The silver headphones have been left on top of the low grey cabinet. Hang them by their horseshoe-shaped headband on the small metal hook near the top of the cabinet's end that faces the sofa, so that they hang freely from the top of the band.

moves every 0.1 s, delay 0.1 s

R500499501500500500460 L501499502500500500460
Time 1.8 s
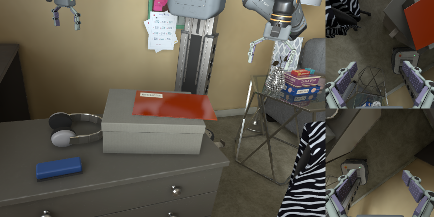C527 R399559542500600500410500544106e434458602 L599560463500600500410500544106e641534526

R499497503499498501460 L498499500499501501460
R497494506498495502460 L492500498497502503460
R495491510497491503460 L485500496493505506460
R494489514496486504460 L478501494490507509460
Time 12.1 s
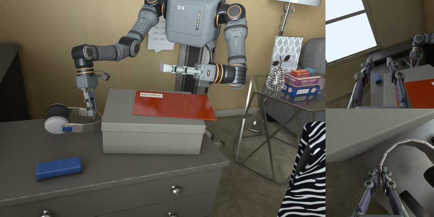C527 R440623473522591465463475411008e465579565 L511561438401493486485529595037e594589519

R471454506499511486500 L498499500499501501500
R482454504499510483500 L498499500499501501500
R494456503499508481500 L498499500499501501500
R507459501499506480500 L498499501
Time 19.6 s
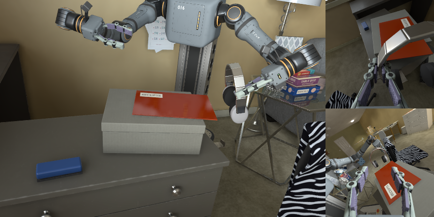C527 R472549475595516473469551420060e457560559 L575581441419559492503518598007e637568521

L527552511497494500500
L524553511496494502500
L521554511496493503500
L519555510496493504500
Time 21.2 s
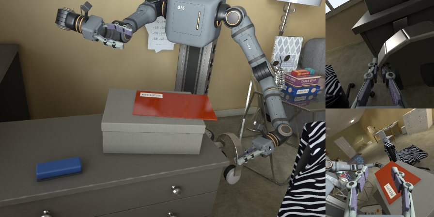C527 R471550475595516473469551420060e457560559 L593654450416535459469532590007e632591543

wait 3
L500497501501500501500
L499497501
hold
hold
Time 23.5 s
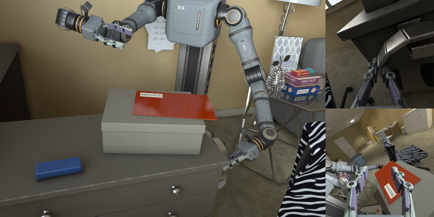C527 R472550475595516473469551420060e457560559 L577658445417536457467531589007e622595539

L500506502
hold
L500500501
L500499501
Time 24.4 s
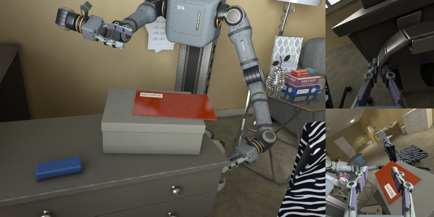C527 R471549475595516473469551420060e457560559 L576661445417536457467531589007e619595537

hold
hold
hold
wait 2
L503497503
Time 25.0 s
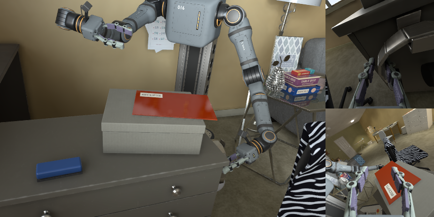C527 R472549475595516473469551420060e457560559 L576661445417536457467531589026e619595537

L510494506
L519491510
L527487515
L535483519500500500540
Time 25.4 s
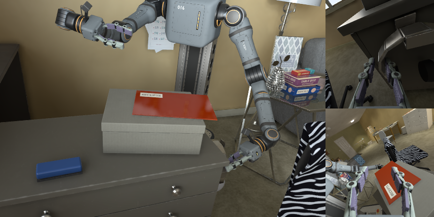C527 R471550475595516473469551420060e457560559 L581659447417536457467531589025e623595540

L540480523500500500540
L539481522500500500540
L531485518500500500540
L520489512499500501538
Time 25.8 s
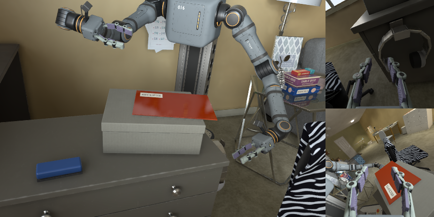C527 R472549475595516473469551420060e457560559 L596653455418537457467531589048e637589548

L510494506
hold
hold
hold
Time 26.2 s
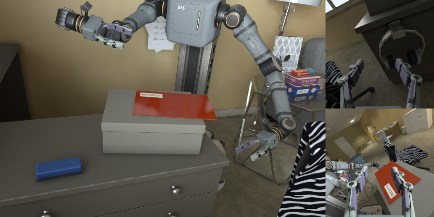C527 R471550475595516473469551420060e457560559 L599651457417536457467531589080e642586550

hold
hold
hold
hold
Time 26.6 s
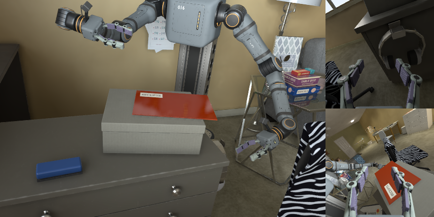C527 R472549475595516473469551420060e457560558 L599651457417536457467531589080e642586549

hold
hold
hold
hold
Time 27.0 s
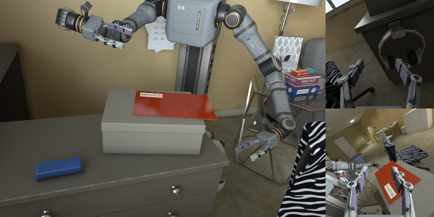C527 R472549475595516473469551420060e457560558 L599651457417536457467531589080e642586549

done
